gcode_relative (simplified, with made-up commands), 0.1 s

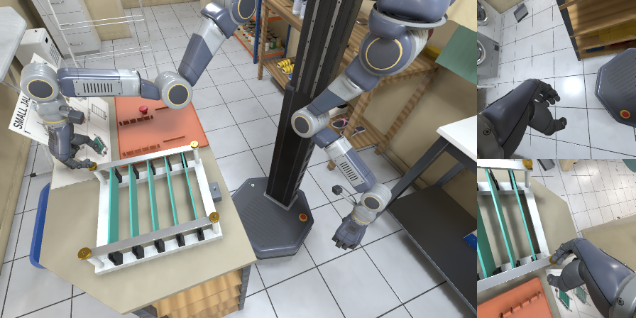R 576 -353 1008, -47 -5 -88, 88 8 -47, 28, tips 15 26 125, 24 69 125, 6 68 125, -10 40 66, -21 39 59. L 151 348 706, -42 0 -91, -91 0 42, 38, tips 15 -20 124, 21 -73 125, 4 -74 125, -12 -74 122, -28 -76 110. Base. Camera 678 265 1547, -51 -39 -77, -62 79 1

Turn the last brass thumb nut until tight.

T1 G91 G1 X1.9 Y-3.1 Z0.3 A0.0 B0.1 C12.5 S27.9
T2 G91 G1 X0.0 Y0.0 Z0.0 A0.0 B0.0 C0.0 S38.5
